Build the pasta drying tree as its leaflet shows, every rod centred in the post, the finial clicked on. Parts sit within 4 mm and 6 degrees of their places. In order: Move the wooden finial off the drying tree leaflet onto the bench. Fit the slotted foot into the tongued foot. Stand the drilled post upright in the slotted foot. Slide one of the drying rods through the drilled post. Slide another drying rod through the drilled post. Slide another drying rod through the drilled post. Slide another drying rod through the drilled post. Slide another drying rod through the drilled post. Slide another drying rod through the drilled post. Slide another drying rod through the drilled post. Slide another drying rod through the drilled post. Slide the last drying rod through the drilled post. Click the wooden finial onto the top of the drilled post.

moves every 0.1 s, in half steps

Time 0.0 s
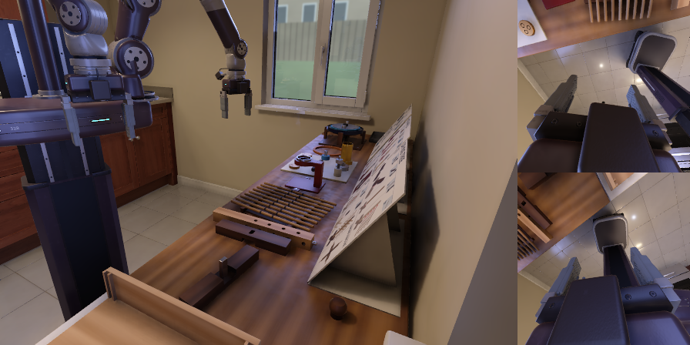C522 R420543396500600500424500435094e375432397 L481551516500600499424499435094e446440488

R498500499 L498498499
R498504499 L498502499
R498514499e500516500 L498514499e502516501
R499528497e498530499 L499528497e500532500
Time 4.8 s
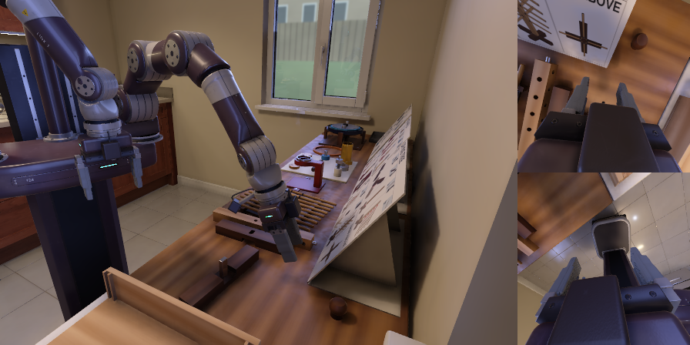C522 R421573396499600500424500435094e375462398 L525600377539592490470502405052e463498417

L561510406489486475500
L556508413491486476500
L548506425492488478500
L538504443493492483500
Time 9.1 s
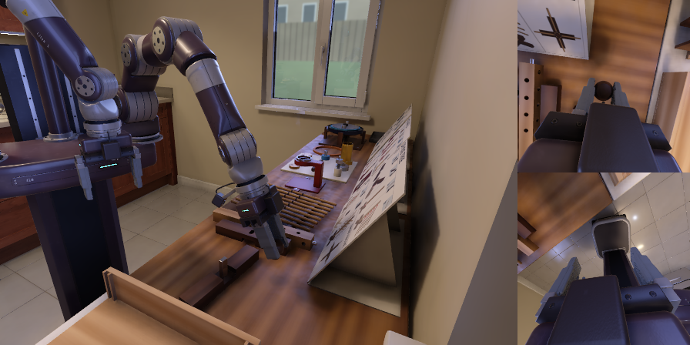C522 R420573396499600500424500435094e375462397 L514595372537591480452501413032e457492417

hold
hold
R497496501 L497494501
R497488501e500488500 L497486501e503486499
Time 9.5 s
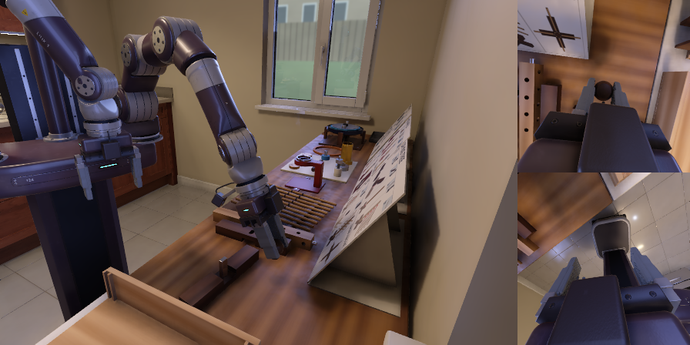C522 R420573396499600500424500435094e375462398 L514594372537591480452501413032e457492417

R498474499e503476499 L497474501e505472497
R498462499e503462499 L497462501e503462499
R496452501e500454500 L497452501e500456500
R496442501e496450501 L498440499e499448502
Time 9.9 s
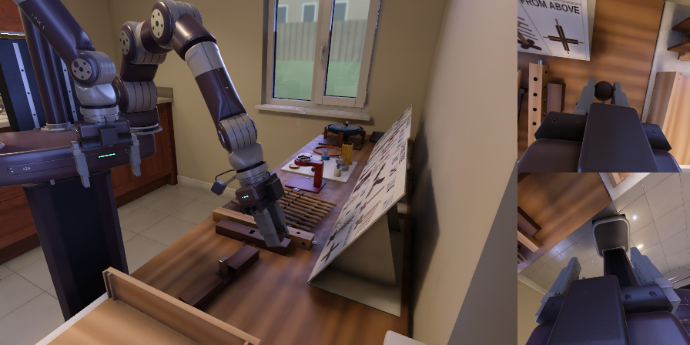C522 R420564396499600500424500435094e375455398 L514586373537591480452501413032e458484417

R497442501e494450500 L498438499e499446502
R497450501e498454499 L497446501e500452500
R497454501e503456499 L497454501e502456501
R498456499e503456499 L498456499e503458499
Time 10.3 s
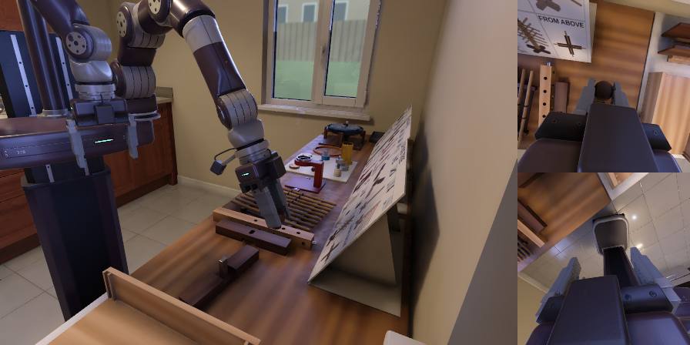C522 R420554396499600500424500435094e374445398 L514575372537591480452501413032e457473417

R498452499e501454498 L498452499e500456500
R497454501e501454498 L497452501e500454500
R496454501e500454500 L496452501e502454501
R496454501e501456498 L496454501e502456501
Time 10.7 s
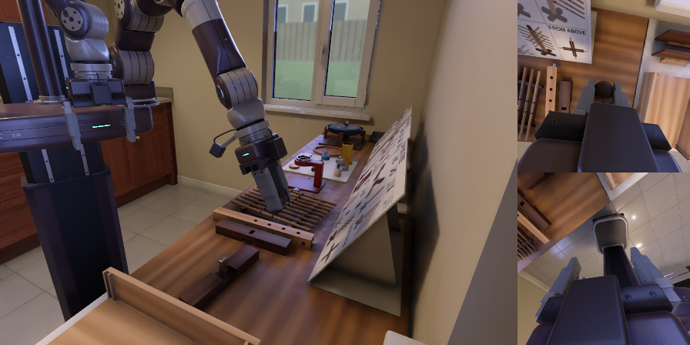C522 R420544396499600500424500435094e374436398 L514566372537591480452500413032e457464417

R498454499e503456499 L498454499e500456500
R497456501e503456499 L497454501e502456501
R497456501e503454499 L497454501e502456501
R497462501e506458500 L497460501e503460499
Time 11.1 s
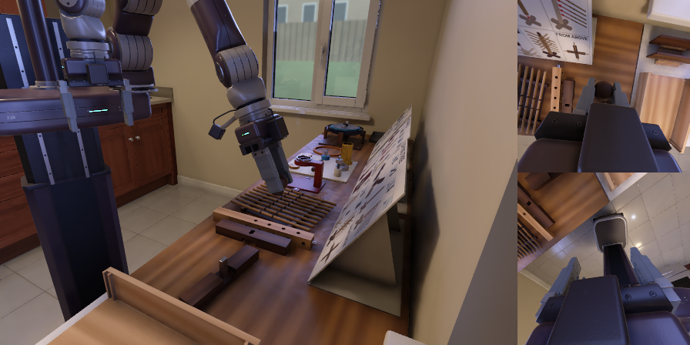C522 R420535396499600500424500435094e374426398 L514557372537591480452501413032e457454417

R497472501e509468499 L498472499e503472497
R498486499e504484499 L498486499
hold
hold
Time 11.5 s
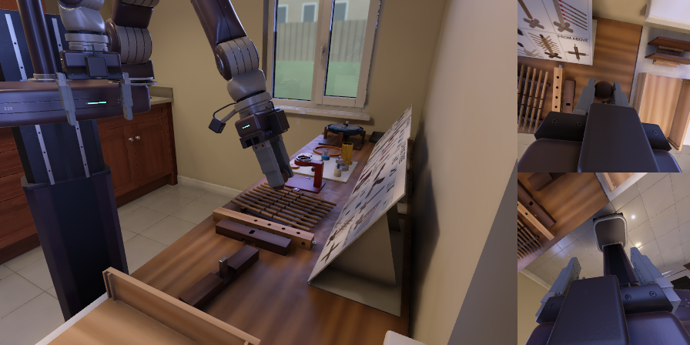C522 R421533396499600500424500435094e376422397 L514554372537591480452501413032e458451416

R496496501
hold
hold
B497503507
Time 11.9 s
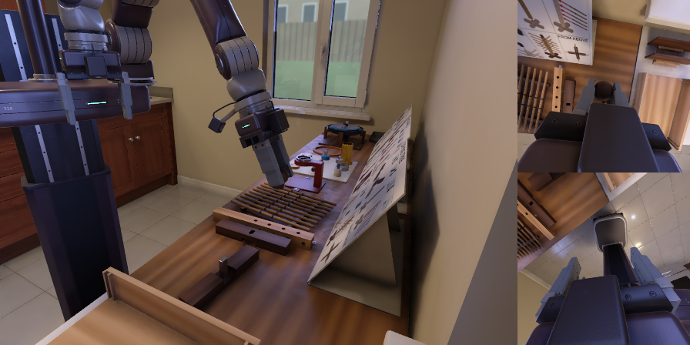C522 R420532396499600500424500435094e375422398 L514554373537591480452501412032e458451417

B492509522
B486516540
B480522555
B476526564
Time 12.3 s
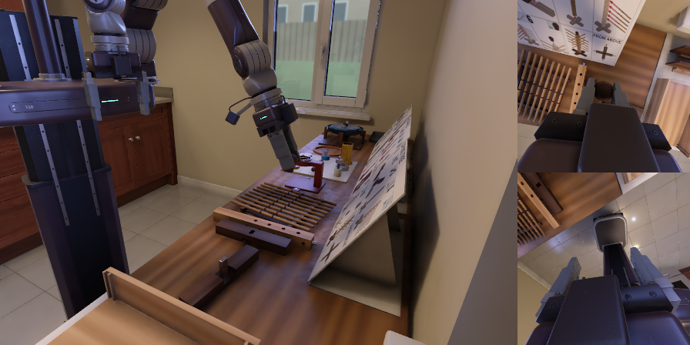C522 R427532412500600500433500426094e380422407 L523554401539591485463501407032e460451434

B474527567
L497496503498500499500 B476525563
L495498496 B480521553
B486515539
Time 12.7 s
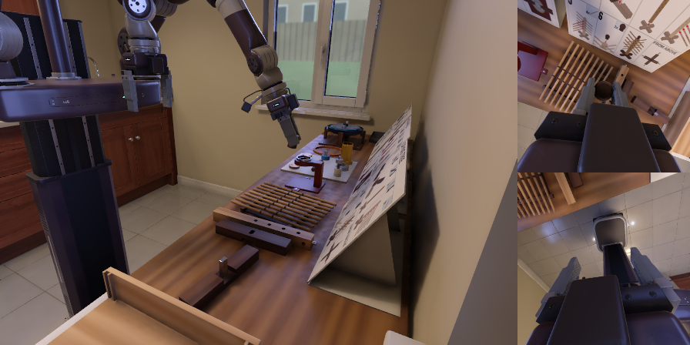C522 R432532438499600499447499415094e387422424 L528554443541591491479499402032e461451466

B493508521
hold
hold
hold
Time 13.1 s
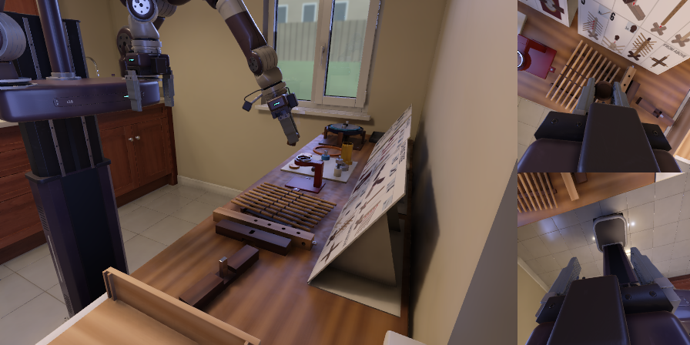C522 R432532440499600500448500414094e388422427 L528554447542591492481500402032e461451472

hold
hold
hold
hold
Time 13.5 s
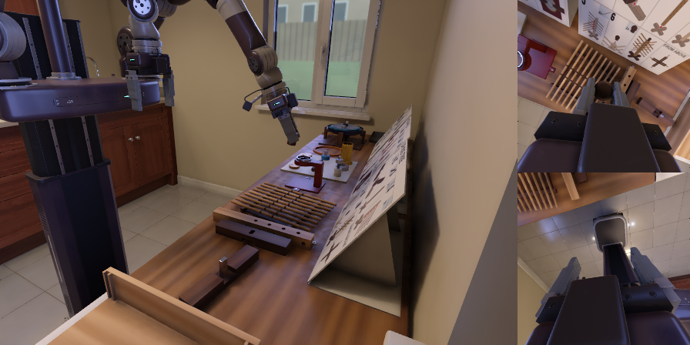C522 R432532441499600500448499414094e388422427 L528554448542591492481500402032e461451472

hold
R501504479501500492500 L481510487501502498500
R503508461499500483500 L461524477499504497500
R502512437499500472500 L442538464497506495500
